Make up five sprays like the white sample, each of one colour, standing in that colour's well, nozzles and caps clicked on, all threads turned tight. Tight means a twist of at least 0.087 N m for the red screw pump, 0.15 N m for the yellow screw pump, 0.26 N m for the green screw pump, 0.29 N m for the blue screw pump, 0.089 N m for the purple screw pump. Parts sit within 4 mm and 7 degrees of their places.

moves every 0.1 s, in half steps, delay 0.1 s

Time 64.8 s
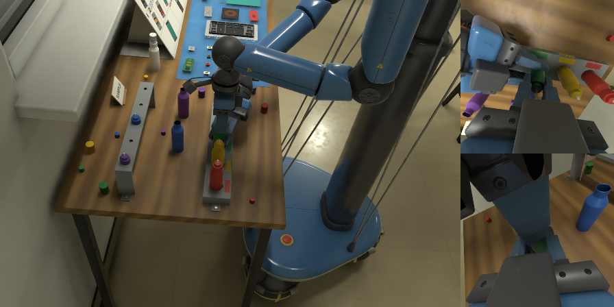C548 R506708453465549420408500540032e578636542 L507697455500600499498499400024e584636434

hold
hold
R503498508 L500492500
R514496537 L500462500
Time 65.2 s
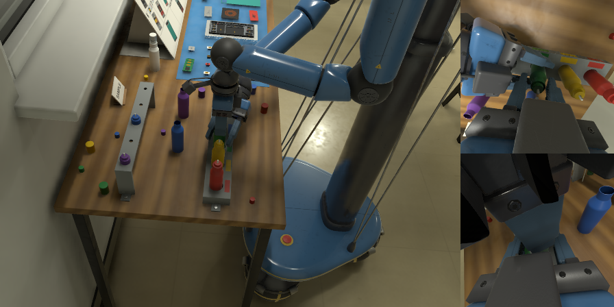C548 R505708452467550420407500538050e578636541 L507698455500600500496500400036e584636434

R524494572 L500434500500494500500
R521494594 L494444501500464500500
R514496601 L484470502500430500500
R506498590 L470486501500414500500
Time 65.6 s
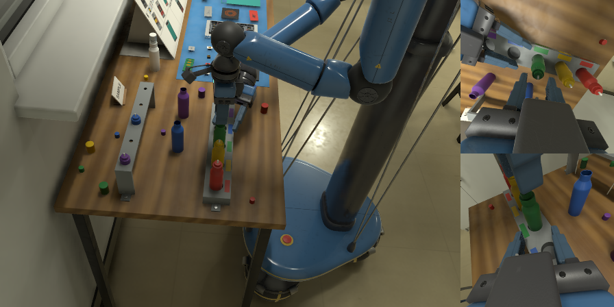C548 R510707469467550420407500537050e587636548 L506687455500600500515500401036e583636434

R504500570 L460490501500414500500
R500500538 L452494500500414498500
L446496500500414498500
R498500500 L444496501500414500500
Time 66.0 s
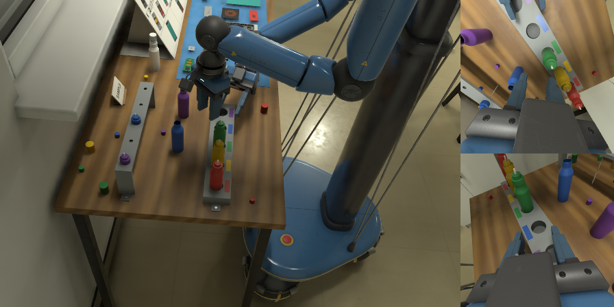C548 R511707481467550420407500538050e595635548 L498686456500600500567500425036e575636437

L444498501500412502500
L444498501500412500500
L444498501500414500500
L444498501498414500500
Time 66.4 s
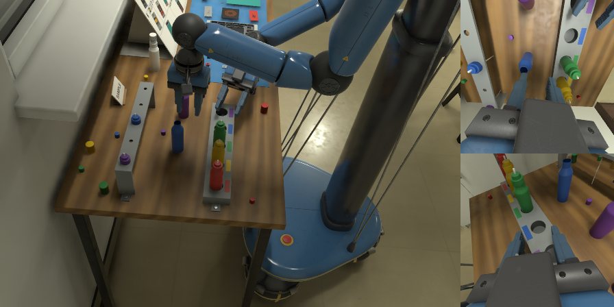C548 R511707481467550420407500538050e595635548 L486685456501600500599500483036e563635439

L444500501498414500500
L444500502500412502500
L444498502500412502500
L444498501500414500500
